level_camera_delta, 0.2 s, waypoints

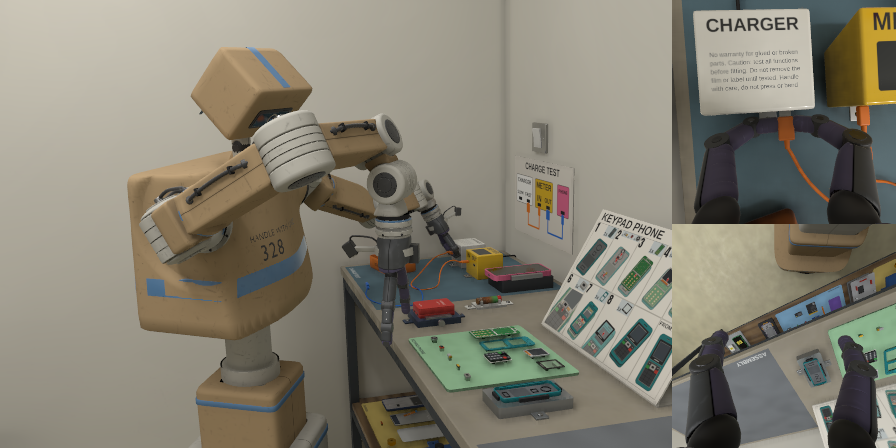R 81 394 1058, 0 100 0, 30 0 95, 126, tips 0 -74 146, 0 74 147. L 343 549 2007, 45 89 1, 15 -7 -99, 9, tips 0 15 129, 0 -11 128. Base. Camera 581, -1 21 98, 100 5 0

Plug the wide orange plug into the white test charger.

R500500500i500500500 L506498501500500500491t500483489i500525482 B500500500
